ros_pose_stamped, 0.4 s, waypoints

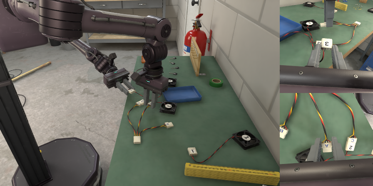R 353 -508 44, -6 6 -100, -30 95 7, 22. L 345 -374 41, 8 -96 -27, -100 -8 -1, 23. Camera -35 -1025 491, 47 71 -52, 82 -57 -3
right_pose: {position: {x: 0.3532, y: -0.5080, z: 0.0441}, orientation: {x: 0.150, y: -0.988, z: -0.034, w: 0.027}}
right_gripper: {position: 0.0217}
left_pose: {position: {x: 0.3454, y: -0.3738, z: 0.0411}, orientation: {x: 0.584, y: -0.544, z: 0.447, w: 0.404}}
left_gripper: {position: 0.0226}

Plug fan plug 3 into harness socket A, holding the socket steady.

right_pose: {position: {x: 0.3518, y: -0.4742, z: 0.0524}, orientation: {x: 0.459, y: -0.887, z: -0.043, w: 0.034}}
right_gripper: {position: 0.0004}
left_pose: {position: {x: 0.3452, y: -0.3738, z: 0.0412}, orientation: {x: 0.584, y: -0.544, z: 0.447, w: 0.404}}
left_gripper: {position: 0.0000}
